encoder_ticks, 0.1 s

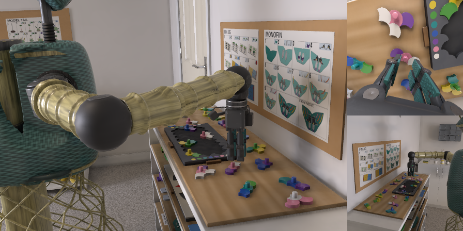R joints 99 71 84 114 -86 -91 70, 645 -401 69, -1 1 -100, 45 89 0, 30. Torso joints 532. Base. Camera 329 -1420 479, 12 96 -26, 99 -13 -5
3174,2857,3006,3350,1071,1009,2844,30,532,0,0,2048

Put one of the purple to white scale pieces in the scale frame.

3172,2858,3001,3347,1062,1013,2836,30,532,0,0,2048
